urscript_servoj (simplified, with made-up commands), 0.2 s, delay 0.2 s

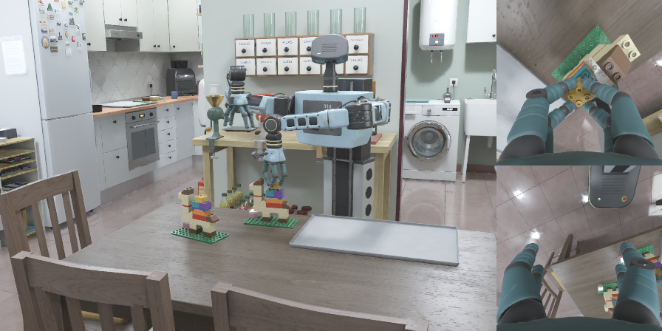R joints 96 89 -59 133 117 -116 -39, 292 -320 334, 0 0 -100, 0 100 0, 112, tips 19 -66 131, 19 66 131, -19 66 131, -19 -66 131. L joints 94 20 -97 89 -87 84 -44, 480 35 158, 0 0 -100, -37 -93 0, 4, tips 19 10 130, 19 -10 130, -19 -11 130, -19 10 130. Torso joints 656. Camera 1879 1183 609, -72 -66 -21, -67 74 -2
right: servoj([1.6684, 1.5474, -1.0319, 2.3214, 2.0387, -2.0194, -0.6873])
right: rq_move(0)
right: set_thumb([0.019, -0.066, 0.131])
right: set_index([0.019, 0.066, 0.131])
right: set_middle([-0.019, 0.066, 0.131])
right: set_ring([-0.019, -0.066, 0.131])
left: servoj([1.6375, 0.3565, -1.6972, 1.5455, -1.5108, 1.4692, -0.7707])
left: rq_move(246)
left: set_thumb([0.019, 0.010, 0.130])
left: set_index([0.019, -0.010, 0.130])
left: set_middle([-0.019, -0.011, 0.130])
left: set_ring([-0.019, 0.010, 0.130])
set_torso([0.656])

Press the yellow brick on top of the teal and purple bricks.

left: servoj([1.6273, 0.3559, -1.7041, 1.5380, -1.5187, 1.4602, -0.7687])
left: rq_move(255)
left: set_thumb([0.018, -0.007, 0.121])
left: set_index([0.020, 0.021, 0.111])
left: set_middle([-0.017, 0.017, 0.113])
left: set_ring([-0.018, -0.018, 0.111])
